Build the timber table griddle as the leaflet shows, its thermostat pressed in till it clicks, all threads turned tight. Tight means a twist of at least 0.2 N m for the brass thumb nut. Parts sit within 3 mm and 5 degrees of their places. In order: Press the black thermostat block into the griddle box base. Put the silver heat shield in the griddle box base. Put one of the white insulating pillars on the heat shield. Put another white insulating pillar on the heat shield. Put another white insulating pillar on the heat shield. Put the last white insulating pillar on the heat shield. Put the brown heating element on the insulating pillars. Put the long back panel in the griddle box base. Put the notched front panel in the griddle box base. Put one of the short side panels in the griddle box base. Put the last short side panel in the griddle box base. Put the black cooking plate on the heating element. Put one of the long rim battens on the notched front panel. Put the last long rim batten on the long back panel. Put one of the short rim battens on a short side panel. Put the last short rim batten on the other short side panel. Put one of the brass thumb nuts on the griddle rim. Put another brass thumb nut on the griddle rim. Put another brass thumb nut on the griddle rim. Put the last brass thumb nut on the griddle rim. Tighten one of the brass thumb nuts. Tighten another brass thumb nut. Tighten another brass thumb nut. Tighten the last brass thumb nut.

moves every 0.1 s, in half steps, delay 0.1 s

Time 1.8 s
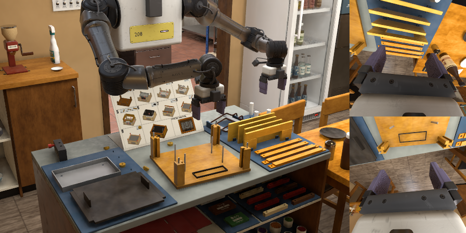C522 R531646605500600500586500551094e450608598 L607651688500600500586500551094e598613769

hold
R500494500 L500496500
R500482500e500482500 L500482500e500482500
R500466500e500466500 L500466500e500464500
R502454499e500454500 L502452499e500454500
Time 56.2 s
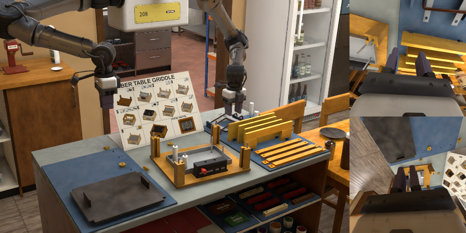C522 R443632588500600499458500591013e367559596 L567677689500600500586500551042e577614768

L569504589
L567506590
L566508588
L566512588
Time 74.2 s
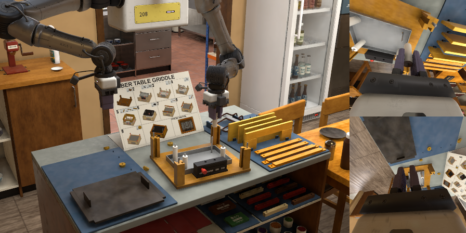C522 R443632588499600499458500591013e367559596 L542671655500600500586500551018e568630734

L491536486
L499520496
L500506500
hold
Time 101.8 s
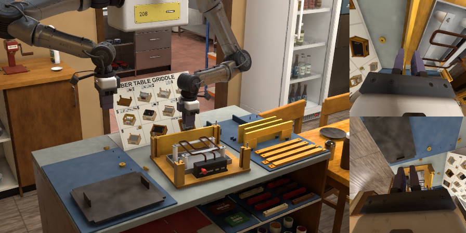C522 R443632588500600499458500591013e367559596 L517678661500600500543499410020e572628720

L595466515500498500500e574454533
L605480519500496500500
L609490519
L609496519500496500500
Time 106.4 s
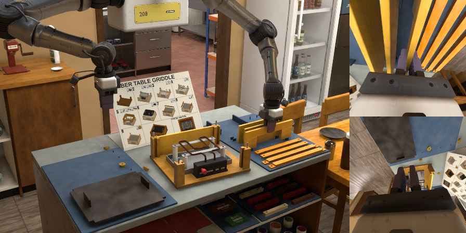C522 R443632588500600499458500591013e367559596 L605693676500600500551500414010e603599742

L484444482
L472428467
L457426451500502500500
L443432441
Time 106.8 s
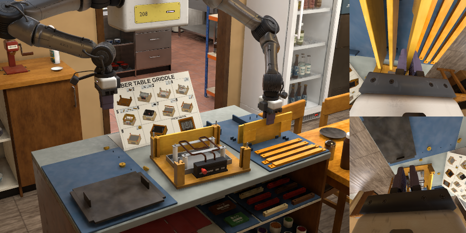C522 R443632588500600499458500591013e367559596 L602681672500600500551500414010e606595743

L434444433501504502500
L432450427
L429458424500504500500
L427462425
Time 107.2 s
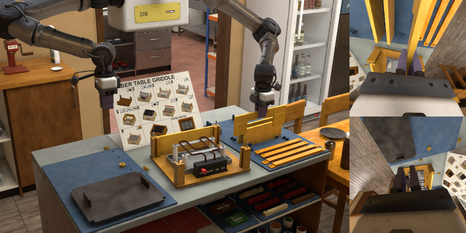C522 R443632588500600499458500591013e367559596 L589668659500600500549500413010e606598735

L427466425500504500500
L429468422
L426468421500504500500
L427470423
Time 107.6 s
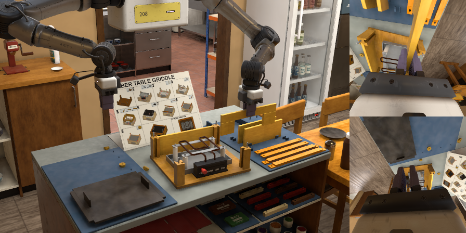C522 R443632588499600499458500591013e367559596 L574661642500600500547500412010e601604719

L426472421500504500500
L426476421
L424484420500504500500
L424494421
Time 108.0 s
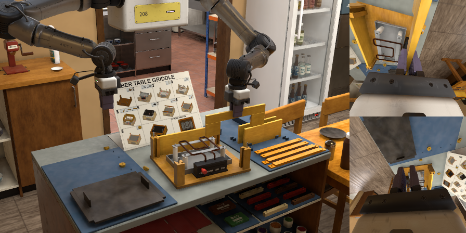C522 R443632588499600499458500591013e367559596 L558655626500600500545500411010e592608699

L430510426498504501500
L439524434
L453546452
L466558467500502500500
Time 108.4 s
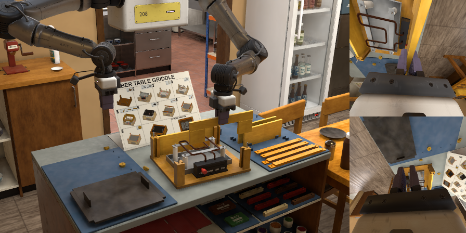C522 R443632588499600499458500591013e367559596 L543657610500600500543500410010e580610683

L484556482
L496542493
L500524500
hold
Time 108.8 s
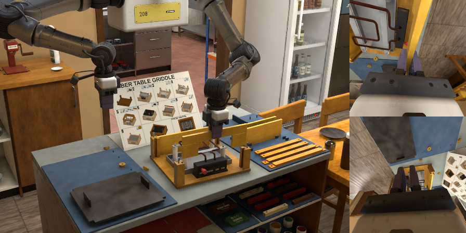C522 R443632588500600499458500591013e367559596 L538668605500600501542500409010e572613679

hold
hold
hold
L500504500
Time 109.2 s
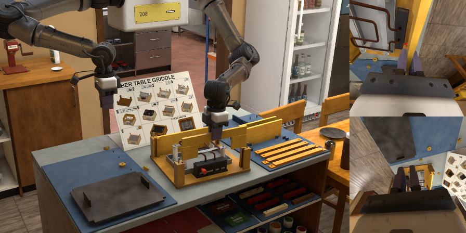C522 R443632588500600499458500591013e367559596 L538669605500600500542500409010e572613679

L500510500
L499514503
L500514500
L500514500
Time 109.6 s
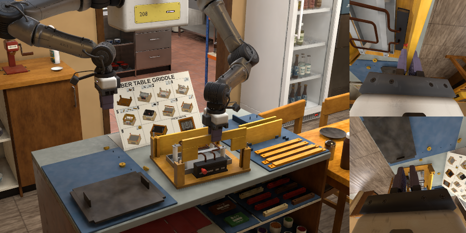C522 R443632588500600499458500591013e367559596 L538671605500600500542500409010e572613679

L500510500
L500506500
hold
hold
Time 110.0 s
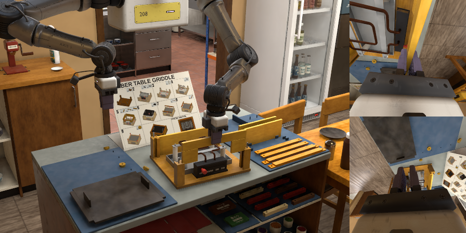C522 R443632588500600499458500591013e367559596 L538673605500600500542500409010e571614679

hold
L500512500
L500526500
L501540502
L501544502
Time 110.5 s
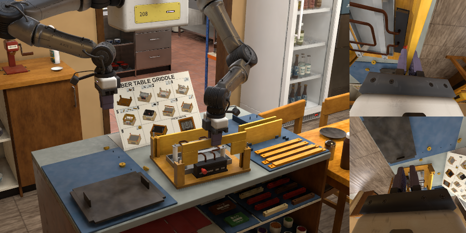C522 R443632588500600499458500591013e367559596 L538676605500600500542500409010e570614679

L500548500
L500548500
L500546500
L500544500
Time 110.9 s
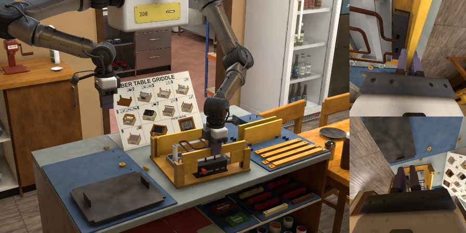C522 R443632588500600499458500591013e367559596 L538687605500600500542500409010e565617678

L500534500
L500520500
hold
hold
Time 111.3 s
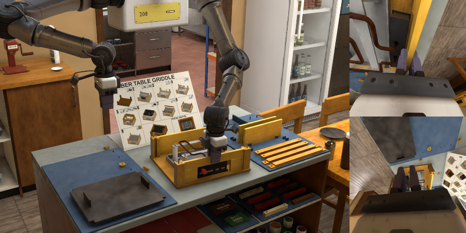C522 R443632588500600499458500591013e367559596 L538693605500600500542500409010e562618678

hold
L500502500500500500510
hold
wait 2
L500500500
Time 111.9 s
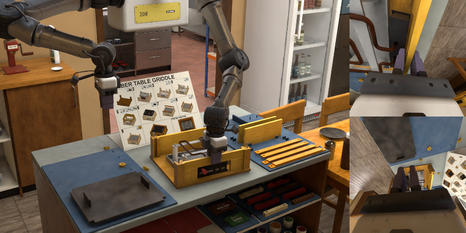C522 R443632588500600499458500591013e367559596 L538693605500600500542500409020e562618678

hold
L500492500
L500478500
L502468499e521490501
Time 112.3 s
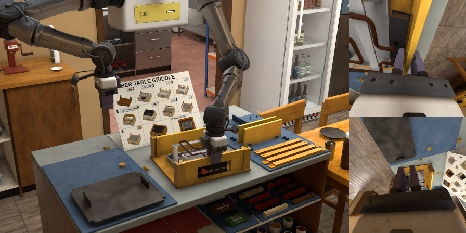C522 R443632588500600499458500591013e367559596 L538692605500600500542500409020e562618678

L502466499
L503462503
L504456507
L517448520
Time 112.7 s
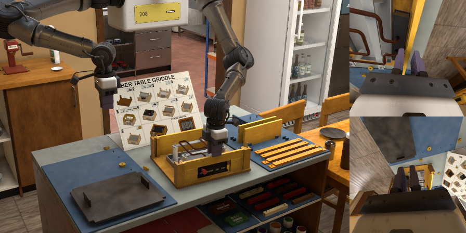C522 R443632588500600499458500591013e367559596 L539683606500600500542500409020e568615679

L531446538500498500500
L546454557500496500507
L555466573
L562476581502498499500
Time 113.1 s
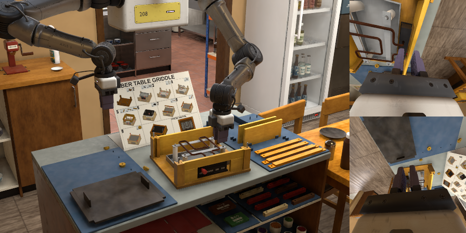C522 R443632588500600499458500591013e367559596 L546674615500600500544499410020e577614686

L565486584502498499500
L567494584500496500500
L565500584
L565504584501496502500
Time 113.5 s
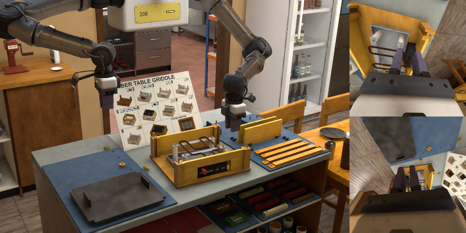C522 R443632588500600499458500591013e367559596 L559671632501600500545499411027e590612704

L567506584
L567506584500498500500
L567506584500496500500
L565506584
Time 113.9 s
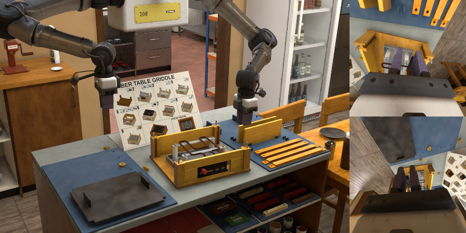C522 R443632588500600499458500591013e367559596 L573672650500600500547500412027e599606722

L565506584502496499500
L565508584
L564510582500498500500
L564512580500498500500
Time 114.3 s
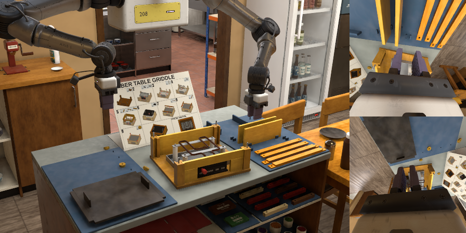C522 R443632588500600499458500591013e367559596 L587673668500600500549500413027e605597739

L560514575500496500500
L549516562
L532518542
L517514522
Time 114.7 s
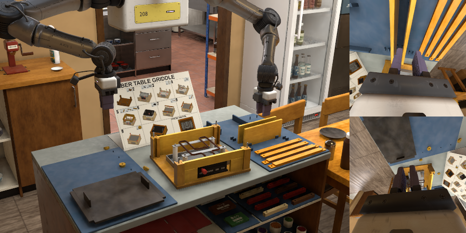C522 R443632588500600499458500591013e367559596 L599677683500600500551500414027e608587752

hold
hold
hold
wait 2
L500512500
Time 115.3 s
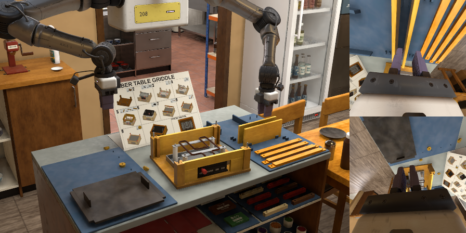C522 R443632588500600499458500591013e367559596 L600678684500600500551500414027e608587752

L499524498500498500500
L497542499
L497554499
L498558501
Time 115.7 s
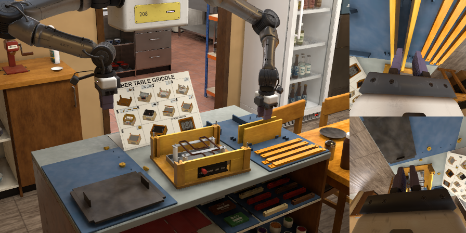C522 R443632588500600499458500591013e367559596 L600683684500600500552500414027e607590751

L498552501
L500540500
L500526500
L500512500
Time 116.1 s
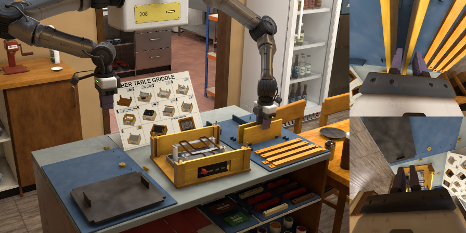C522 R443632588500600499458500591013e367559596 L600694684500600500552500414027e604597748

hold
L500500500
L500500500500500500473
hold
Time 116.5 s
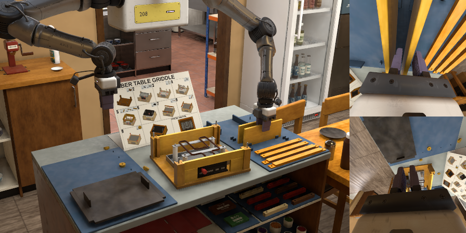C522 R443632588500600499458500591013e367559596 L600695684500600500552500414027e603598747

L500500500
hold
hold
hold
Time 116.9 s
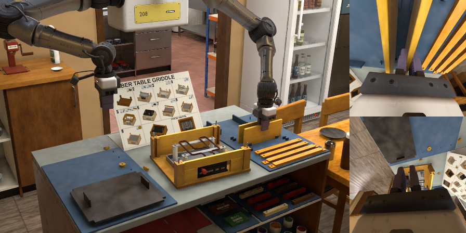C522 R443632588500600499458500591013e367559596 L600695684500600500552500414010e603598747

hold
hold
L500486500
L500474500
L502466499
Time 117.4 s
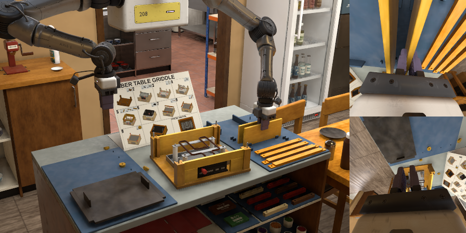C522 R443632588500600499458500591013e367559596 L599694684500600500552500414010e603597748

L499460498500502500500
L493446492500510500500
L487432487500516500500
L479432481500524500500
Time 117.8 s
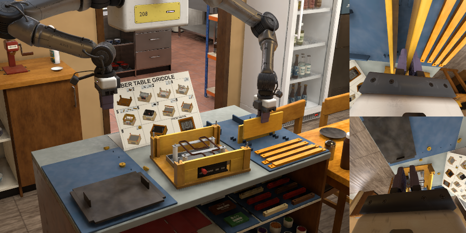C522 R443632588500600499458500591013e367559596 L599684683500600500548500412010e606592750

L474442477501532502500e516476491
L468454472501536502500
L467462471500538500500
L466472473500538500500
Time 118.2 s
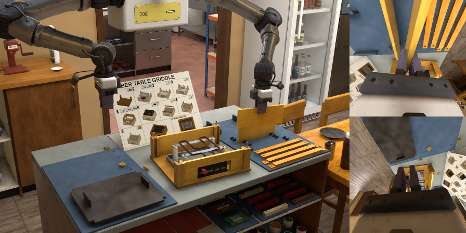C522 R443632588500600499458500591013e367559596 L592671677500600500522500403010e609587748

L467478471500538500500
L467482471500538500500
L467482471500536500500
L468484472500536500500
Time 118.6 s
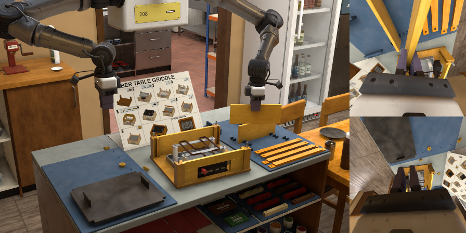C522 R443632588500600499458500591013e367559596 L586667672500600500498500400010e609589744

L470482472500538500500
L468482472500538500500
L467484471500538500500
L467484471500536500500
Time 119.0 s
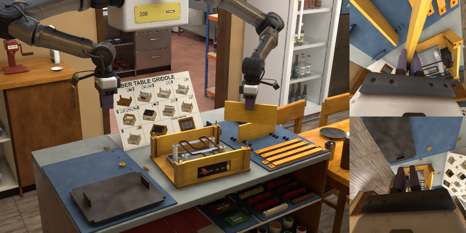C522 R443632588500600499458500591013e367559596 L579664666500600500471500404010e609591738

L467482471501538502500
L468484472501538502500
L468484472500538500500
L468484472500536500500
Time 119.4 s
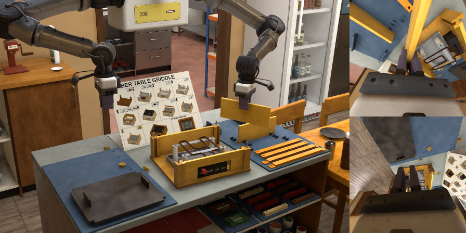C522 R443632588500600499458500591013e367559596 L572660660500600500445500416010e609593731

L468486472500536500500
L467490471500538500500
L468496472500538500500
L468506472500536500500
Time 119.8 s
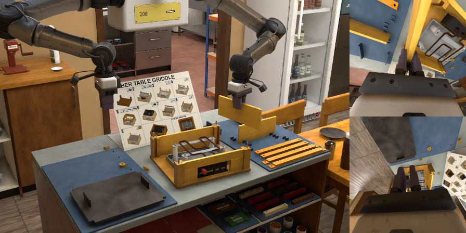C522 R443632588500600499458500591013e367559596 L565658654500600500424500435010e608594723

L471516474500534500500
L476526476498530501500
L482536483498522501500
L489540491500512500500
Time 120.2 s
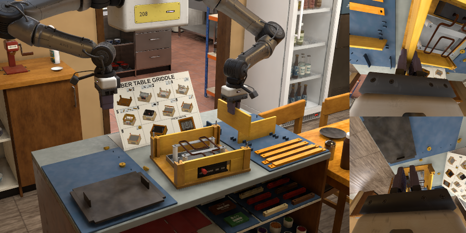C522 R443632588499600499458500591013e367559596 L560662649500600500411500454010e605597715

L495536497500506500500
L497522499
hold
hold
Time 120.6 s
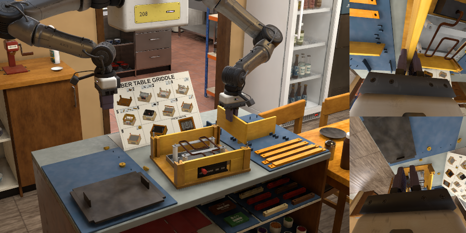C522 R443632588500600499458500591013e367559596 L558669648500600500409500458010e603600713

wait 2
L501502504
L500508506
L500512506
L501512502
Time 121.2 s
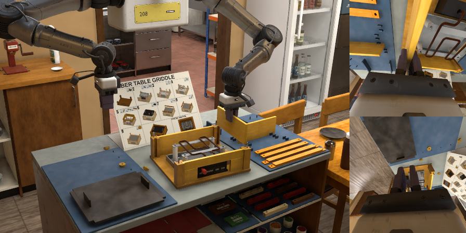C522 R443632588500600499458500591013e367559596 L558670649500600500409500458010e603601714

L500512500
L500512500
L500512500
L500510500
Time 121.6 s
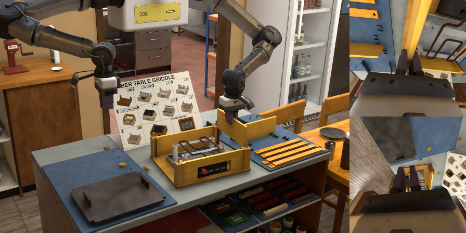C522 R443632588500600499458500591013e367559596 L559672649500600500409500458010e602601714

L500506500
hold
hold
L500512500
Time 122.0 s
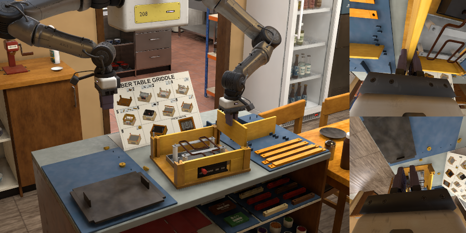C522 R443632588500600499458500591013e367559596 L559674649500600500409500458010e602602714

L500526500
L498538501
L500544500
L500548500499500498500
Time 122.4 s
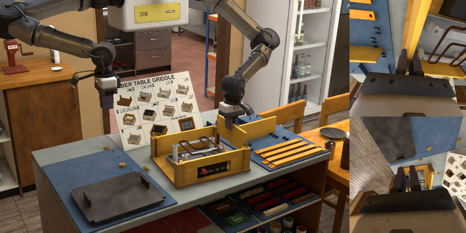C522 R443632588500600499458500591013e367559596 L559680649500600500409500458010e600604713

L500548500
L500546500
L500544500
L500532500
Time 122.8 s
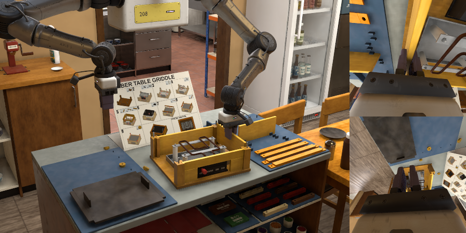C522 R443632588500600499458500591013e367559596 L559690649501600500409500458010e597608712

L500518500
L500508500
L500504500500500500500
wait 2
L500500500
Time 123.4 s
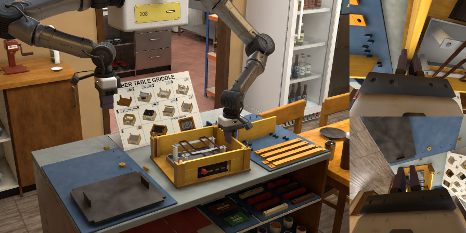C522 R443632588500600499458500591013e367559596 L559693649500600500409500458010e595609711

hold
hold
hold
L500500500500500500510
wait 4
